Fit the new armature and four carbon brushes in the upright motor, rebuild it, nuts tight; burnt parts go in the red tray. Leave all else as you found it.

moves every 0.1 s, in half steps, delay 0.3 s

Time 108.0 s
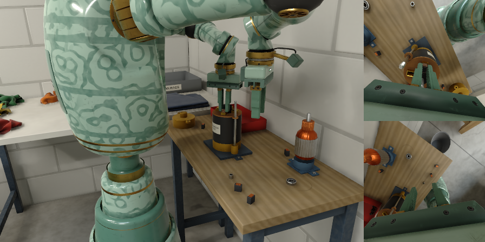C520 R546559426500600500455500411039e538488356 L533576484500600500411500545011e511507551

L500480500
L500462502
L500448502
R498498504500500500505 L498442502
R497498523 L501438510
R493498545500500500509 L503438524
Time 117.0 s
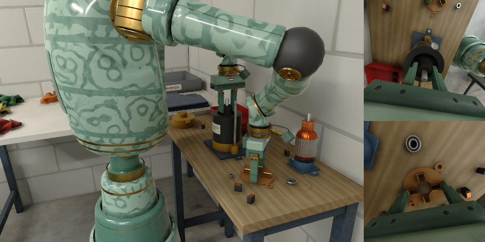C520 R552613441500600500455501411081e551516381 L537578491500600500405500469034e509506555

L500412498
L502398498
L502398498
R498498498 L502404498
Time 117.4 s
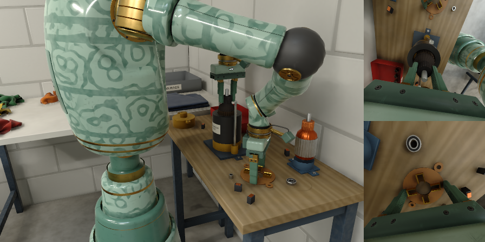C520 R552613441500600501455501411093e551516381 L536567491499600500405499469034e510500556

R498486498 L500416498
R502470500 L502424500
R513450505 L507438507
R523436509498502500490 L514454518
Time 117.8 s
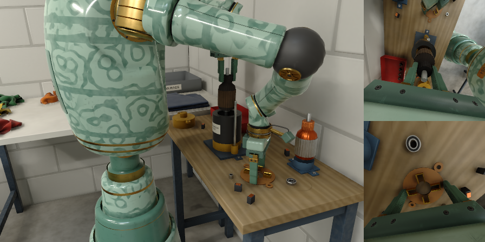C520 R552613441500600500455500411093e551516381 L537549491499600500405499469034e509486556

R540424513 L526472535
R552414516500500500493 L536486552
R558412517 L544500567
R558412517500500500493 L549512573
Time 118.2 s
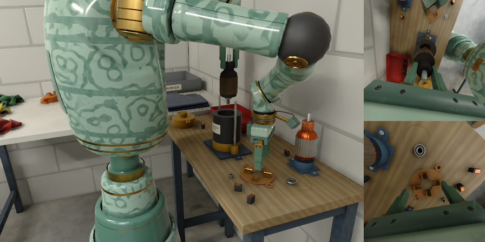C520 R556601442500600500455500411083e552510380 L539540493499600500405499470034e507479558

R556412517 L549526571
R558410517500500500493 L544536567
R560412517 L542540565
R561418519500500500491 L544542565
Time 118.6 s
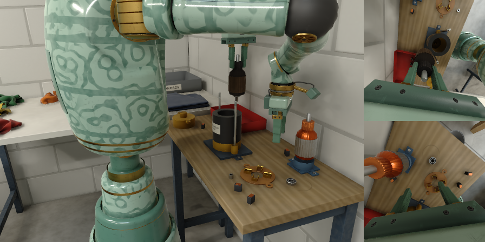C520 R569582445500600500455500411069e553499380 L549543508500600500405500469034e504484564

R560438517 L544542565
R556460515 L542542563
R537488510 L541542560
R519510504 L539544554
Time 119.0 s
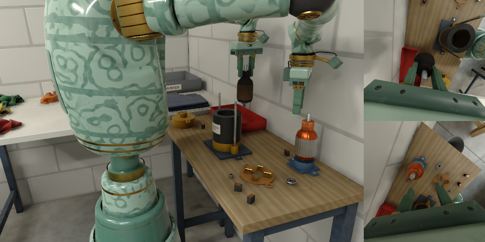C520 R583564450500600500455500411053e555490385 L560555523500600500405500469034e503494567

R506512499 L527548539
L515546520
L504530503
L500516496
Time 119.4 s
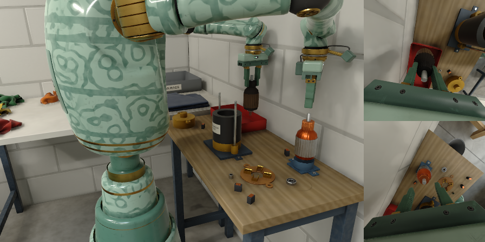C520 R590563452500600500455500411053e556489390 L569568537500600500405500469034e503503566

L497510494
L498510496
L498510498
L498508496
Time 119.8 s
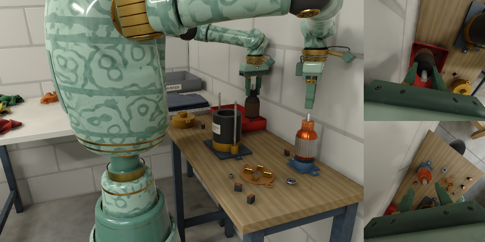C520 R590563452500600500455500411053e556489390 L570578538499600500405500469034e503509564

L496500497
hold
hold
hold
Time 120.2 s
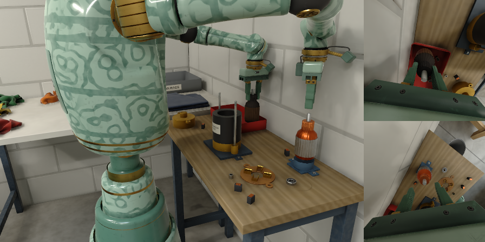C520 R590563452500600500455500411053e556489390 L570582538500600500405500469034e504512563

hold
hold
R496496498
hold
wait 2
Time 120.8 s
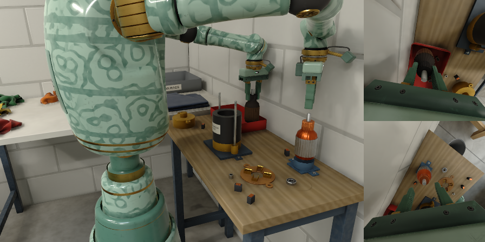C520 R590563452500600500455500411053e556489390 L570582538500600501405500469034e503512563

R500518500 L495496511
R500538500 L491496523
R500548500 L486498536
R502548500 L485500540
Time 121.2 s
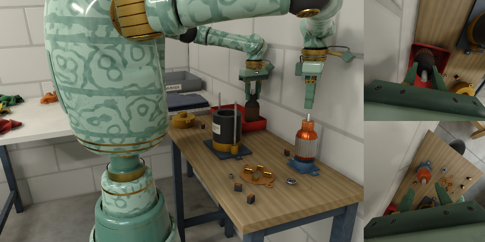C520 R590563451500600500455500411053e556489390 L570582538500600500405500470034e503512563

R500540498 L483504542
R498530498 L485516540
R498524500 L483520542
R500522500 L483522542
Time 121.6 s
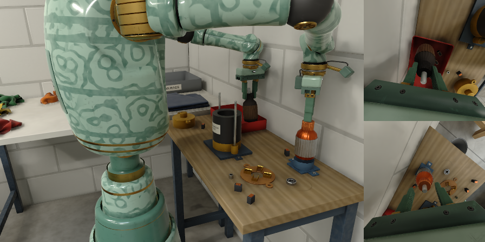C520 R591574451500600500455500411053e557494392 L568583546500600500405500469034e500513567

R500518498 L483526542
R500510498500500500460 L485530540
R500502498500500500460 L484534536
R500498500500500500467 L486534534
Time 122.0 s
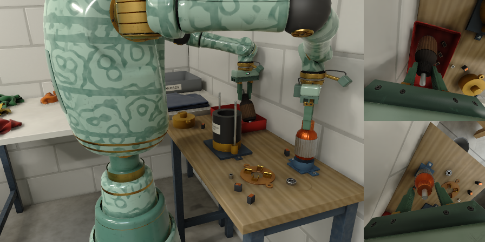C520 R590579452500600500455500411053e557498393 L564587555500600499405500469033e496515571

L488534532
L489530529
L489530527502500500500
L491530525
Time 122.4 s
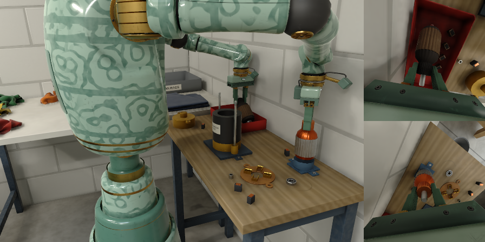C520 R591580451500600500455500411033e557499393 L562594564500600499405500469033e493518574

L492528521
L492526519
L494526517
L496522515
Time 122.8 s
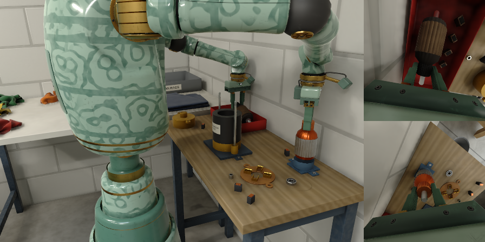C520 R591580451500600500455500411033e557499393 L560601570500600499405500470033e491522573

L495518511
L495516509
L497510506
L497512506
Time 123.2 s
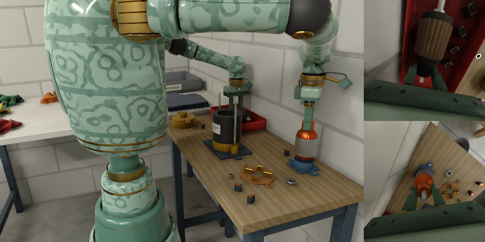C520 R591580451500600500455500411033e557499393 L559607573500600499405500470033e491525572

hold
hold
hold
hold
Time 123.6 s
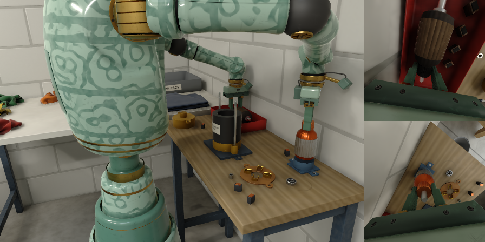C520 R590580451500600501455501411033e557499393 L559608573500600499405500470033e491526571

R500478500 L497514506502498502515
R500456500
R500428502 L498506502502500500500
R494414503
R485408510
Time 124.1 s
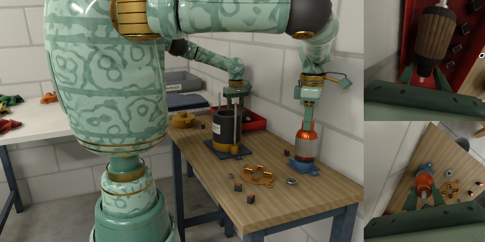C520 R591579451500600501455501411033e557499393 L558610574500600499405499470048e491526571

R478422519
R462434533
R442440541 L496498500
R431436549 L496484498e501486508
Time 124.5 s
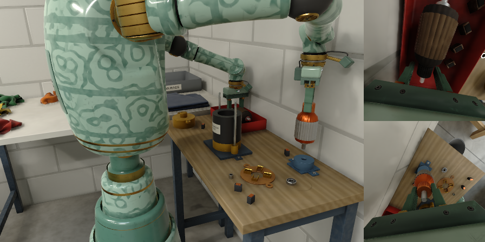C520 R589564452499600499455499411033e556491391 L558609574500600500405500470048e491527571

R429434549 L496468500
R431434549 L498458500
R432434550 L496452498
R430434551 L489446491500504500500
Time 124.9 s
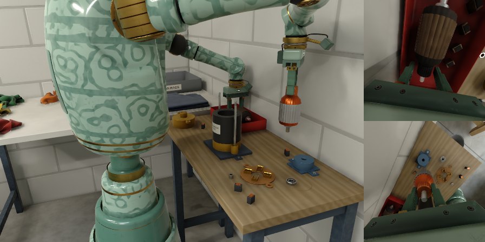C520 R577553461500600500455499411033e556484393 L559608574500600500405500470048e491526571

R430434551 L476446483500508500494
R427438549502502498500 L450460466500518500500
R426446551 L427478448500530500495
R420462554500500500500 L414494438498536502500
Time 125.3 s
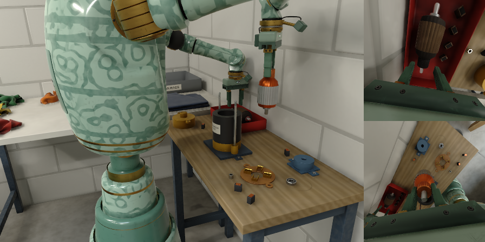C520 R562542472499600499455499411033e556477400 L557597573500600500404500472046e489520577

R420478556 L410504434498538502495
R429498549 L407512431498538500500
R442512539 L407518431498536500495e464504516
R462532523 L414520436500534502500
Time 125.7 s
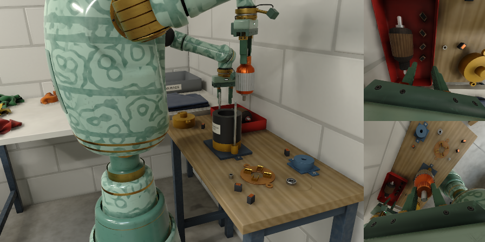C520 R546534483500600500455500411033e555472410 L542593562500600500400500493032e479517585

R481544510 L425520443500532502500
R492544501 L449528460498522502500
R498532498 L473530479498510500500
R500520500 L487520491500504500500
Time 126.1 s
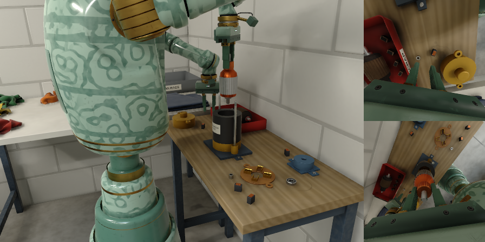C520 R535541490500600500455500411033e554475421 L523597548500600500402500520027e470518589

R498514498 L494506497
R498502498
hold
hold
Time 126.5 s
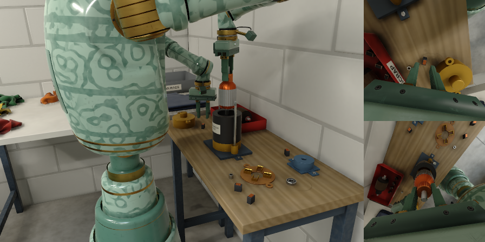C520 R535550491500600500455500411033e555481423 L518602544500600500404500528027e468521589

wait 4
L496498498
hold
hold
hold
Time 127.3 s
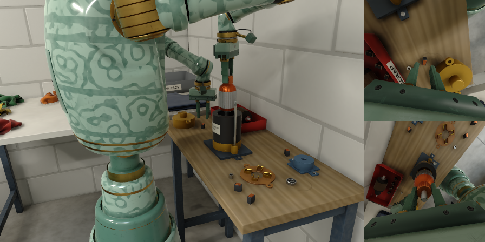C520 R535551491500600500455500411033e555482423 L518602544500600500404500527027e468521589

R496502498 L498514498500502500500
R494516499 L498532498
R496530498 L500538498
R498536500 L498534500
R498538498 L498522498
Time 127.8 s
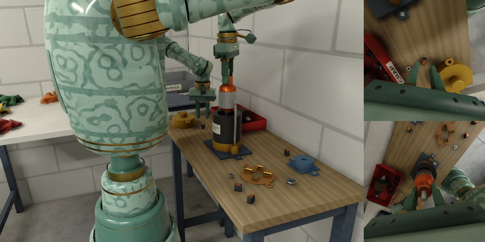C520 R535552491500600500454500411033e556483423 L518603544500600500404500528027e468522589

R496540498 L498512498500500500473
R496538498
R498536498500498498500
R498526498
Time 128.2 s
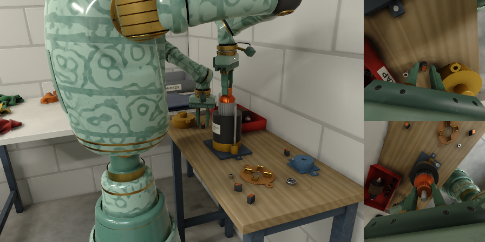C520 R535562491500600500454500411033e556489424 L518611544500600500404499528027e469526587

R498516498500500500500
R496508498
R498508498
R498508498e498520504
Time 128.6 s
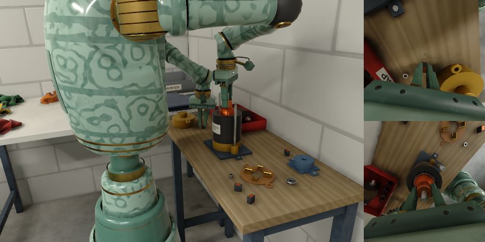C520 R535573491501600500455500411033e556495426 L518612543499600500404499528011e469526587

R498506498e500518500
R498502498e500508500
Re498504502
hold
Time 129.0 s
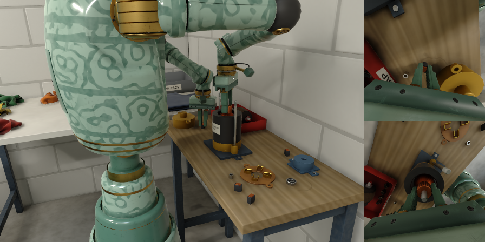C520 R535577491500600500455500411033e556499426 L518611543499600500404499528011e469526587

hold
R498512498500500500515
hold
R498512498
hold
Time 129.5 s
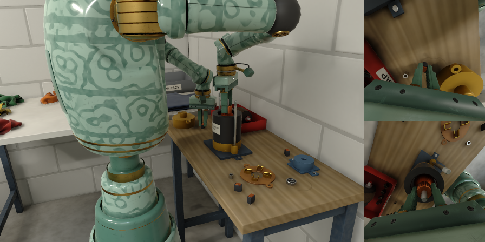C520 R535577491500600500455500411033e556500426 L518611543499600500404499528011e469526587

R498494500
R500482500
R500470500
R500462498
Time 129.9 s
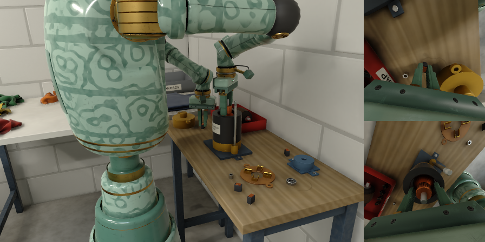C520 R535579491500600500455500411048e556501426 L518611543499600500404499528011e469526587

R500450498
R500438496
R506436479500500500508
R516446450
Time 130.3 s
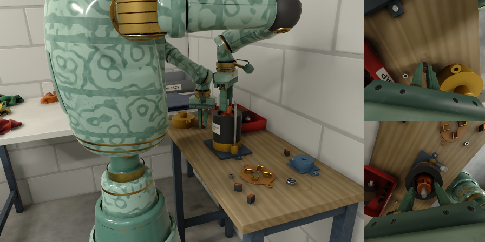C520 R535573491500600500455500411048e556497425 L518611543499600500404499528011e469526587

R525466422498500502512
R531494406
R531526404500500500507
R528556414
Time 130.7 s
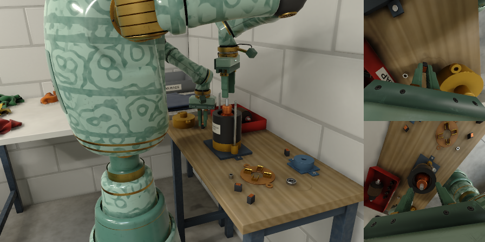C520 R537561485501600501455501411056e557488418 L518611544500600500404500528011e469526587

R523576425498500500507
R522584431
R520586433498500500507
R520588435
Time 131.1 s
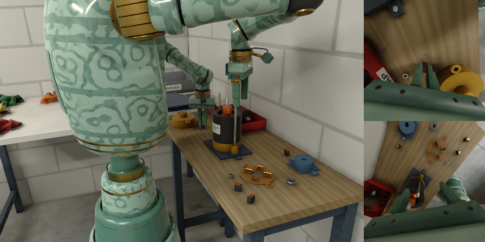C520 R543565466500600501455501411075e557490398 L518611543500600500404500528011e469526587

R520588435500500500508
R519584437
R514572450
R509558471
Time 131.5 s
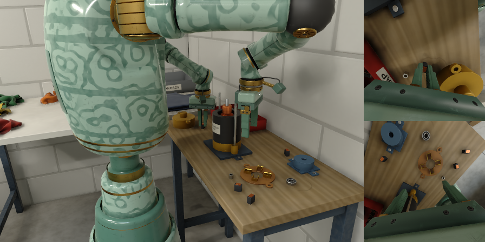C520 R548584451500600500455500411089e555499386 L518611543500600500404500528011e469526587

R505538487
R502516496
hold
R498498500
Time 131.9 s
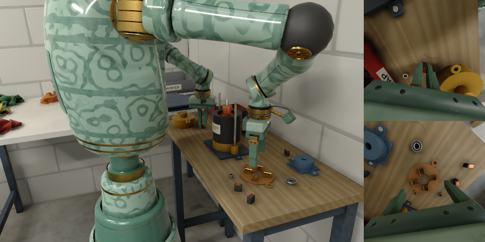C520 R552601441500600500455500411097e552507380 L518611543499600500404499528011e469526587

hold
R500508502
R502526504
R502536504
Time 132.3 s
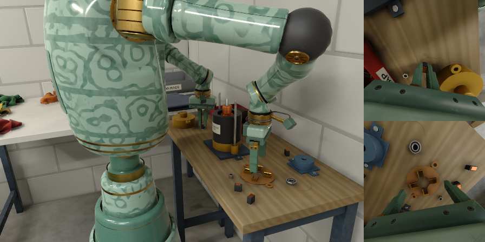C520 R552603440500600500455500411097e552508380 L518611543499600500404499528011e469526587

R500538502
R498530500
R498518500
hold
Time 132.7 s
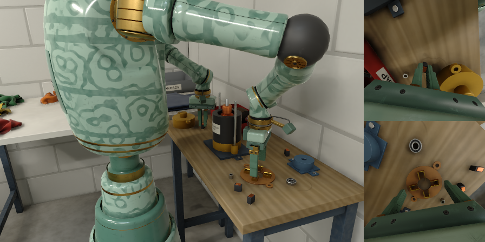C520 R552608441500600500455500411097e552512382 L518611543499600500404499528011e469526587

hold
R500500500500500498460
R500500500500500498460
R498500500500500500460
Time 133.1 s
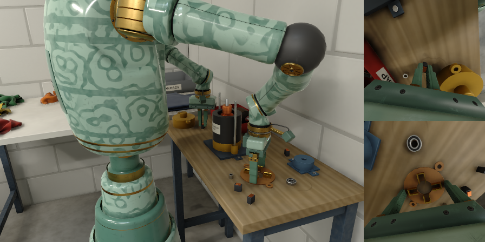C520 R552612441500600500455500411097e552514383 L518611543499600500404499528011e469526587

R498498500500500500490
R500498498500500500490
R500498498500500500490
R500500500
